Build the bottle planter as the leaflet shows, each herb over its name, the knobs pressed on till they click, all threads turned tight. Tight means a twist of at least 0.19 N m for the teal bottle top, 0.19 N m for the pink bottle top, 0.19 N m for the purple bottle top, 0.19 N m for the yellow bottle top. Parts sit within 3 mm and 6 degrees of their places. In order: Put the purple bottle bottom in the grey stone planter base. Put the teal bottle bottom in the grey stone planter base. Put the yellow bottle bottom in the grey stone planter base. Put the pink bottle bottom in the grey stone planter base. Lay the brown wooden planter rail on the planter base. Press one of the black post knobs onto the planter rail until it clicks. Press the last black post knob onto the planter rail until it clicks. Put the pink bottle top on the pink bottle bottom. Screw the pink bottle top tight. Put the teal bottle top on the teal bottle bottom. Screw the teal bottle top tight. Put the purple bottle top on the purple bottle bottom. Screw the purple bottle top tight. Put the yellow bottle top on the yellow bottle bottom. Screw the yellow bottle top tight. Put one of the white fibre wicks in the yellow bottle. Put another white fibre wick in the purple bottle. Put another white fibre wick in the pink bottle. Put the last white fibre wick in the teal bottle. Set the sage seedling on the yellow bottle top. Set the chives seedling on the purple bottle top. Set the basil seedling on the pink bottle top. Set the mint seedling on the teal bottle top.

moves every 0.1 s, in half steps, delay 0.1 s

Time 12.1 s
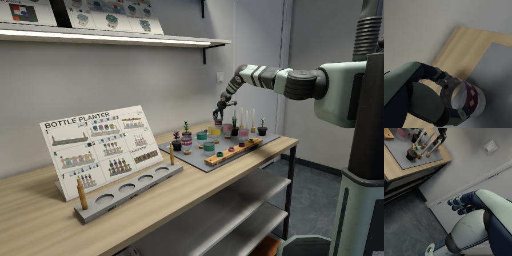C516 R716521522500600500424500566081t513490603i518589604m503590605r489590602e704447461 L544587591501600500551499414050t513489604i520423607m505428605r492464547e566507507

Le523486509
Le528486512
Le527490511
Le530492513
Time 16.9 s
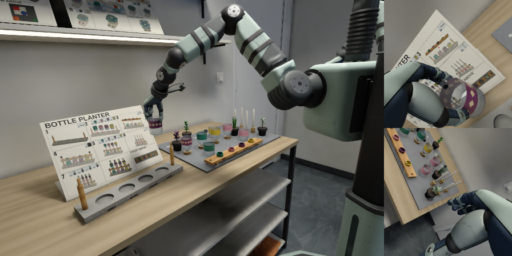C516 R666521503500600500411500546081t513490603i518589604m503590605r489590602e671447443 L459546442501600501582499442050t512489604i520423607m505428605r492463547e537461431

B478522527
B488512515
hold
hold
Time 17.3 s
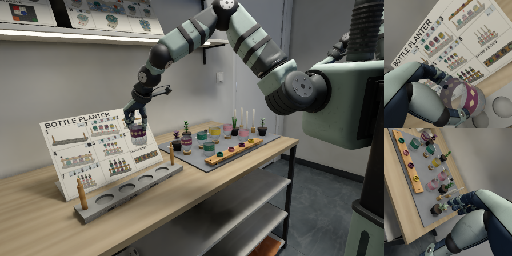C516 R653521495500600501408500540081t513490603i518589604m503590605r489590602e660447435 L450546420501600501585500448050t513489604i520423607m505428605r492463547e528461411

hold
hold
hold
hold
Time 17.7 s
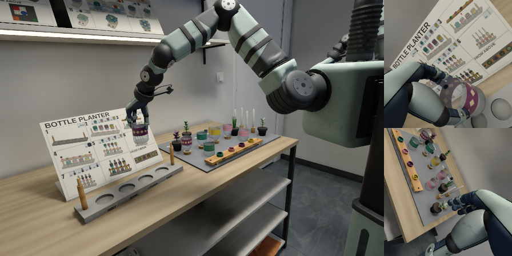C516 R654522497500600500409500541081t513490603i518589604m503590605r489590602e660447435 L451546422501600500585499448050t513489604i520423607m505428605r492463547e528461411

hold
hold
hold
hold
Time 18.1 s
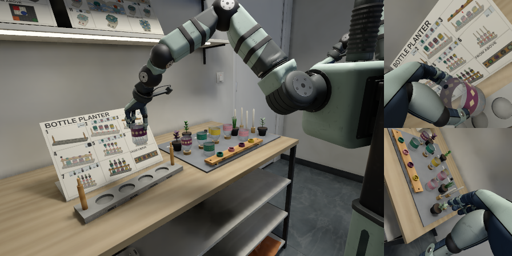C516 R654521496500600500409500540081t513490603i518589604m503590605r489590602e660447434 L451546421501600500585499448050t513489604i520423607m505428605r492463547e527461411

L501528498500496500500
L499560497500492500500
L500584500500488500500
L501594503500486500500
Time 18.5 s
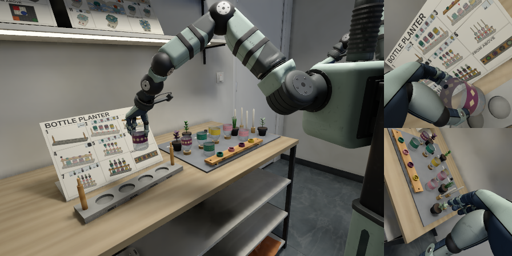C516 R654521496500600500409500540081t513490603i518589604m503590605r489590602e660447434 L450554421501600500587499451050t513489604i520423607m505428605r492463547e525463413

L501594503500486500500
L502590501502488501500
L503574499501490503500t498488498
L503556499499492502500
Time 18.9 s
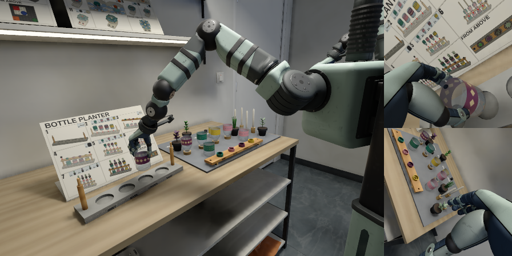C516 R654521496500600500409500540081t513490603i518589604m503590605r489590602e660447434 L450577422501600500592500461050t513489604i520423607m505428605r492463547e515476418

L503528499
L503506499500498500500
L503498499
hold
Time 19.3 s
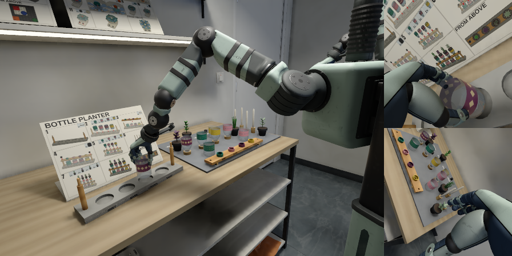C516 R654521496500600500409500540081t513490603i518589604m503590605r489590602e660447434 L450581422501600500593499463050t512489604i520423607m505428605r492463547e514478419

hold
L503502499
L503508499
L503510499
L503508499501500503500
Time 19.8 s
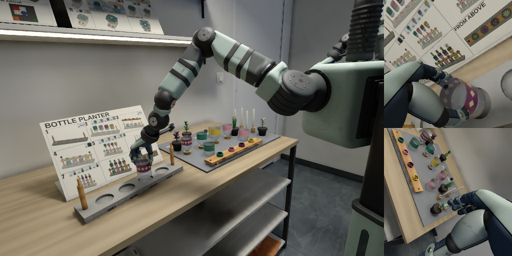C516 R654521496500600500409500540081t513490603i518589604m503590605r489590602e660447434 L450582422501600500593499463050t512489604i520423607m505428605r492463547e513479419

L502508501t500488499i500501500
L503508499
L503506499
L503506499
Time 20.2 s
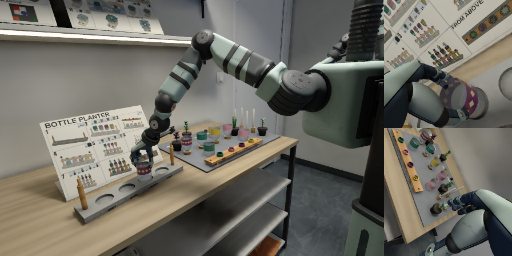C516 R654521496500600500409500540081t513490603i518589604m503590605r489590602e660447434 L450584422500600500593500463050t512489604i520424607m505428605r492463547e513480419

L501508498
L502508497
L503508499
L503506499
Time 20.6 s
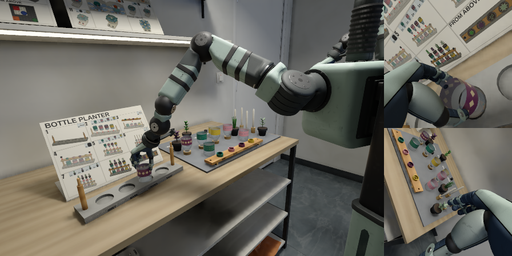C516 R654521496500600500409500540081t513490603i518589604m503590605r489590602e660447434 L450586422500600500593500463050t512489604i520424607m505428605r492463547e512482419

hold
L503498499
hold
hold
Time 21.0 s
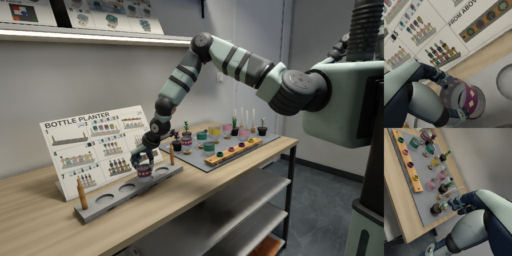C516 R654521496500600500409500540081t513490603i518589604m503590605r489590602e660447434 L450587422500600500593500463050t512489604i520424607m505428605r492463547e511482419

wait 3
Lt500494500m500506500
L501496498t501500500m500501500
Lt500501500i500499500m500499500
hold
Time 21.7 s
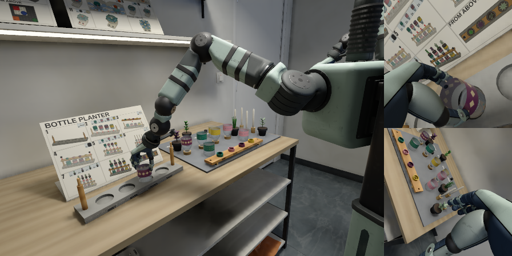C516 R654521496500600500409500540081t513490603i518589604m503590605r489590602e660447434 L450586422500600500593500463052t513490605i520424607m505427606r492463547e512482419

Lt499500500i500498500m500499500
L504496498t500501500
Lt500505500i500497500m500495500
Lt500511500i500494499m500492500r500501504
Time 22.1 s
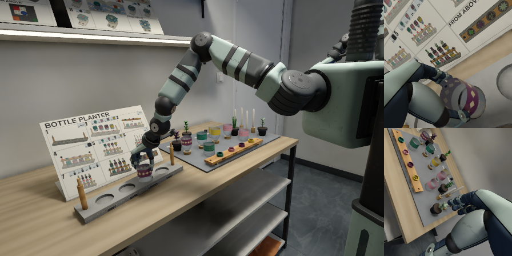C516 R654521496500600500409500540081t513490603i518589604m503590605r489590602e660447434 L450586422500600500593500463057t512492605i520421607m505425606r492463547e512482419

Li500492498m500494500
Li500492498r500501504
L501488498t501505500m500497500r500501504
L501456498i500497499r500501504
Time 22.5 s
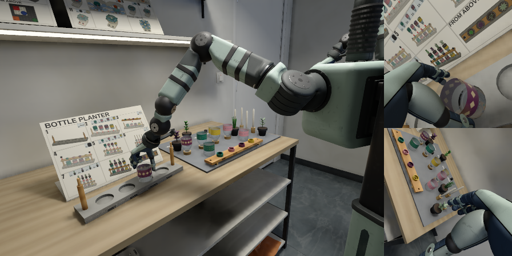C516 R654521496500600500409500540081t513490603i518589604m503590605r489590602e660447434 L450586422500600500593500463073t512502605i520413605m505419606r492465551e512482419

L506426502500504500500r500501503
L516412509500508500500r500501502
L529416518500512500500
L543430532501512498500
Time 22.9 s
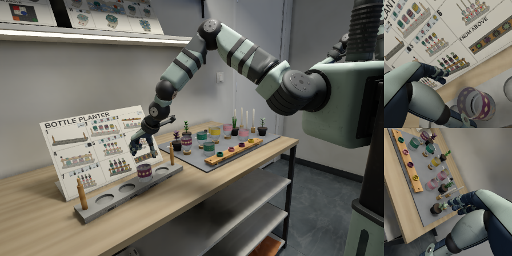C516 R654521496500600500409500540081t513490603i518589604m503590605r489590602e660447434 L452571424500600500591500459079t513505605i520411604m505417606r492466555e518473418

L556450546501512498500i500501501
L568470556500514500500i500502501
L580484564500516500500i500502501
L583496566500516500500i500502501
